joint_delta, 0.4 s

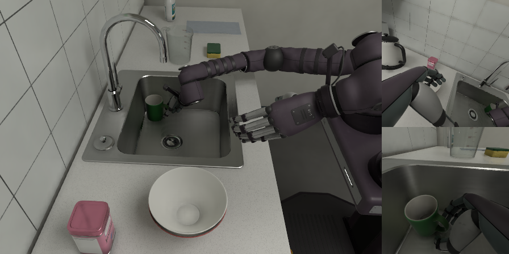R joints 33 90 79 60 33 -89 -40, 799 -287 49, 54 -3 -84, -15 -99 -7, 40, tips 15 14 139, 21 69 140, 4 69 141, -12 70 136, -27 73 120. L joints 42 -21 47 128 26 15 33, 520 166 437, 39 -67 -63, -82 -57 10, 114, tips 15 24 137, 21 -109 141, 4 -109 141, -13 -110 136, -28 -111 118. Torso joints 525. Camera 654 709 870, 3 -74 -67, -100 -5 1

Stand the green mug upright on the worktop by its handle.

R510499509501512511495501t500499500i500500500m500500500r500500500l500500500
